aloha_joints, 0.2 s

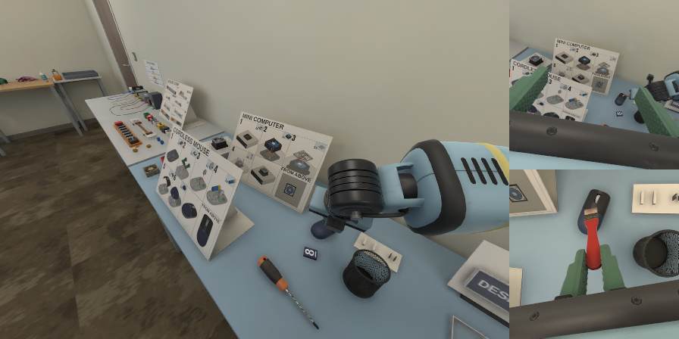R joints 128 32 -105 118 -111 87 109, 503 -145 180, 45 -17 -88, -37 -93 -1, 17. L joints 54 115 39 134 -65 55 41, 317 228 582, 86 -39 -32, -42 -90 -6, 110. Torso joints 426. Base. Camera 190 11 549, 79 10 -60, 13 -99 0
[0.946, 2.004, 0.674, 2.342, -1.132, 0.966, 0.714, 1.00, 2.235, 0.566, -1.824, 2.067, -1.934, 1.512, 1.910, 0.16, 0.426, 0.000, 0.000, 0.000]

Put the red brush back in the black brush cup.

[0.945, 2.005, 0.673, 2.343, -1.133, 0.965, 0.715, 1.00, 2.255, 0.717, -1.816, 2.135, -1.932, 1.376, 1.577, 0.00, 0.426, 0.000, 0.000, 0.000]
